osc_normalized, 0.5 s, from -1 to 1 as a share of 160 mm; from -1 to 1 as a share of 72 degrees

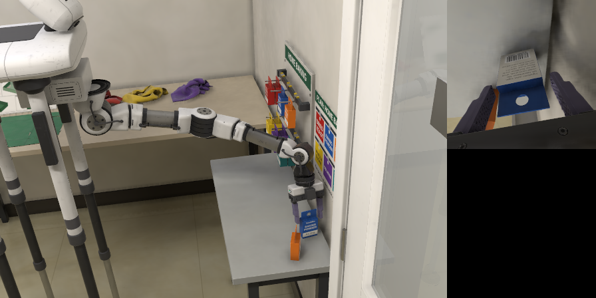R 908 -237 75, 3 -27 -96, 99 14 -1, 74. Base. Camera 506 -1520 1093, 9 87 -48, 99 -14 -7

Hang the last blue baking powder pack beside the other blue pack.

[0.000, -0.014, -0.077, 0.000, 0.000, 0.000, -0.35, 0.000, 0.000, 0.000]
